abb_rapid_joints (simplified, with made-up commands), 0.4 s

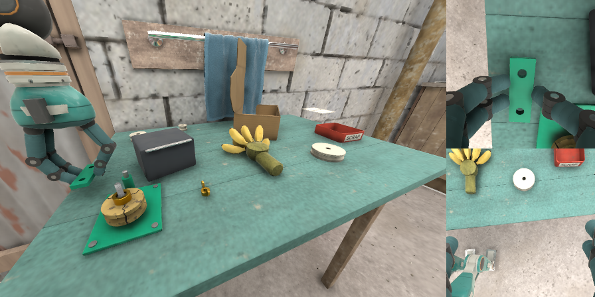R joints -51 76 118 138 118 -92 120, 262 -397 328, 42 1 -91, 5 -100 1, 126, tips 0 -75 146, 12 74 147, -12 74 147. L joints 87 60 -62 109 -100 90 -16, 477 163 45, 0 0 -100, 10 -99 0, 20, tips 0 19 145, 12 -18 147, -12 -18 146. Torso joints 395. Base. Head -15 26. Camera 186 -24 202, 87 -24 -43, -26 -97 0
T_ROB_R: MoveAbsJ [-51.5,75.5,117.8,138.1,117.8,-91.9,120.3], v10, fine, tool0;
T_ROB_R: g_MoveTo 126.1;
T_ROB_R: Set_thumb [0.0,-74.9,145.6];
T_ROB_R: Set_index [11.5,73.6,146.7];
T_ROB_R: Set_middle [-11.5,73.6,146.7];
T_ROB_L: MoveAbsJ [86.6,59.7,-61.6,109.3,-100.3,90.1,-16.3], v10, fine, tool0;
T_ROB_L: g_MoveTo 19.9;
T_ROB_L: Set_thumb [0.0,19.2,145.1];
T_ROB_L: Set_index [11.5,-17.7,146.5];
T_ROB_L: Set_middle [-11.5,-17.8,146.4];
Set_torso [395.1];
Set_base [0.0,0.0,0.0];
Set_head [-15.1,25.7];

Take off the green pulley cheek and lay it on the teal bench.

T_ROB_L: MoveAbsJ [84.2,58.8,-63.0,107.6,-103.3,87.5,-17.6], v80, fine, tool0;
T_ROB_L: g_MoveTo 4.8;
T_ROB_L: Set_thumb [0.0,10.7,142.1];
T_ROB_L: Set_index [11.5,-11.3,144.2];
T_ROB_L: Set_middle [-11.5,-11.9,144.7];
Set_base [-0.1,-0.1,0.0];
Set_head [-15.3,25.7];
